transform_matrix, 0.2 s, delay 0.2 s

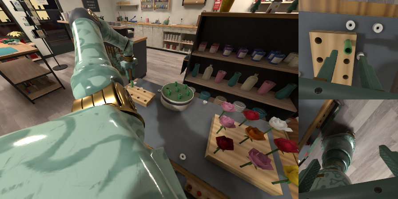R 354 -210 302, 0 0 -100, 0 -100 0, 110. L 203 745 139, 0 1 -100, 88 47 0, 39. Base. Head 70 43. Camera 102 78 512, 25 69 -68, 94 -34 0
right matrix: 1.000 -0.003 -0.002 0.354 -0.003 -1.000 0.001 -0.210 -0.002 -0.001 -1.000 0.302; gripper: 0.110
left matrix: -0.473 0.881 -0.002 0.203 0.881 0.473 0.012 0.745 0.012 0.004 -1.000 0.139; gripper: 0.039
base: 0.000 0.000 0.000
head: 1.219 0.742

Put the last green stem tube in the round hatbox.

right matrix: 1.000 -0.003 -0.001 0.354 -0.003 -1.000 0.001 -0.210 -0.001 -0.001 -1.000 0.302
left matrix: -0.474 0.881 -0.002 0.203 0.881 0.474 0.013 0.745 0.012 0.004 -1.000 0.118
head: 1.217 0.742
